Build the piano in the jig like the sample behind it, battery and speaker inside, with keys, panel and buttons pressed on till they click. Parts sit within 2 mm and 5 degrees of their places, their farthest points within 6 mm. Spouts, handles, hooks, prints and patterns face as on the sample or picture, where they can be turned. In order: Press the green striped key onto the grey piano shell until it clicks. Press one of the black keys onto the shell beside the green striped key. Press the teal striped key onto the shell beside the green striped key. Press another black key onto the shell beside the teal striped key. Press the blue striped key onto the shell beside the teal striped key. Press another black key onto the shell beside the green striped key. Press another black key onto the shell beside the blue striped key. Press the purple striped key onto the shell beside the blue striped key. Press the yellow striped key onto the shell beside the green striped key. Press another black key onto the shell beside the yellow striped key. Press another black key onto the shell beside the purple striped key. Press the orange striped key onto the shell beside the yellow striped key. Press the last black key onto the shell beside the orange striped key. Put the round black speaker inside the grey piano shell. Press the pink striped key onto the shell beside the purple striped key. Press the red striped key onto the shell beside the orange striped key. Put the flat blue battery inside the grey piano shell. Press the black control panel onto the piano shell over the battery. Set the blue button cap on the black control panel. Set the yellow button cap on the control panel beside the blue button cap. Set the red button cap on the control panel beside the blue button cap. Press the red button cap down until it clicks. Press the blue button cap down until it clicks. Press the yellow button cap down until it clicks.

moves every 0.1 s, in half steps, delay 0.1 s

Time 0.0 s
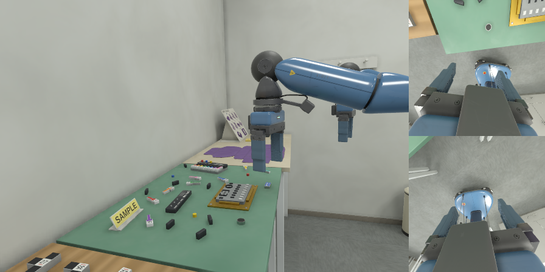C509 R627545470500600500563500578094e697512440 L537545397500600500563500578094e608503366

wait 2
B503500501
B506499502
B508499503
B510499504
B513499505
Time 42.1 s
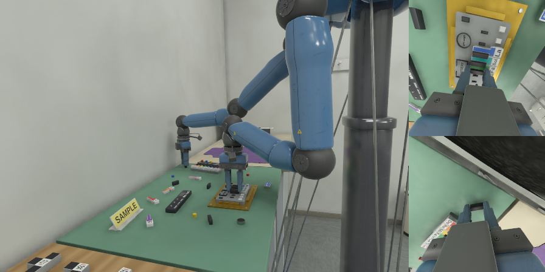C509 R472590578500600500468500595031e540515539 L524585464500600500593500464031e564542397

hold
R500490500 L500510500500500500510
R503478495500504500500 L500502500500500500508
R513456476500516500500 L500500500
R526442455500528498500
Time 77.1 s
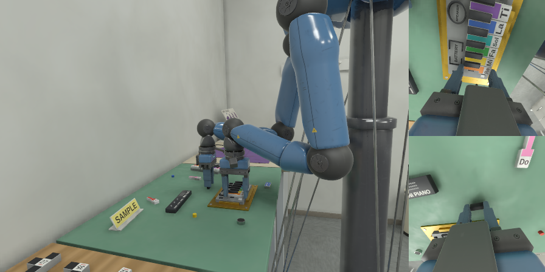C509 R501590494500600500530500596031e580541504 L523587453500600500593500464059e570541390

hold
hold
R498490500 L500508500500500500510
R498476500 L500502500500500500508
R498454500 L500500500
R500440500
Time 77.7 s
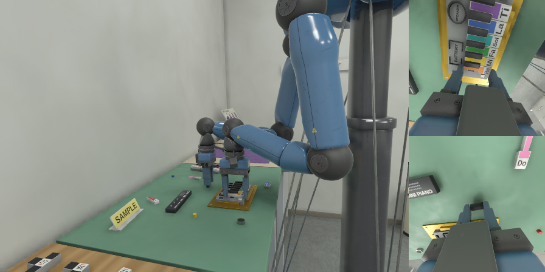C509 R501587494500600499530501596031e579541504 L523587453500600500593500464059e570541390

R502452500
R502474500
R500490500 L500498500
L500494500
R501500496500496500500 L500478500
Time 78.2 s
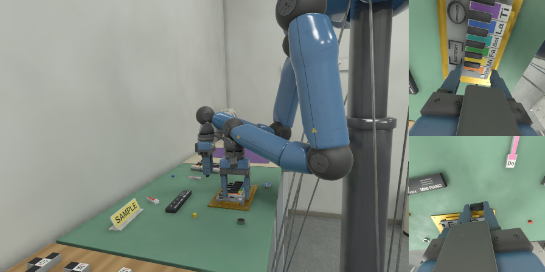C509 R501577494500600499530500596031e577541504 L523587453500600500593500464067e570541390

R505500488500488500500 L499466496
R517500467500464502500 L500470482
R528500444500438502500 L499484463
R536500421500416500500 L499494438
R545500407500400498500 L498498416500500500470
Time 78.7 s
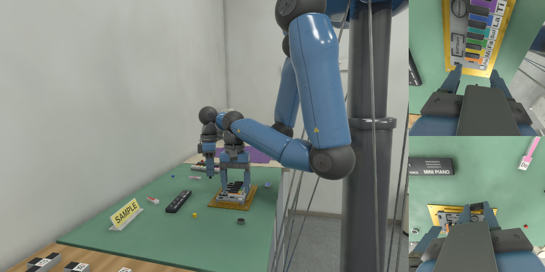C509 R504577487499600500503500600031e580541503 L523581449500600500593500464067e572540389

R548502400500394500500 L495504404
R546506402500394500500 L495512402
R541514414500404500500 L497522410
R534520430498420499500 L497530427499498502500
R522518454498448499500 L496526451
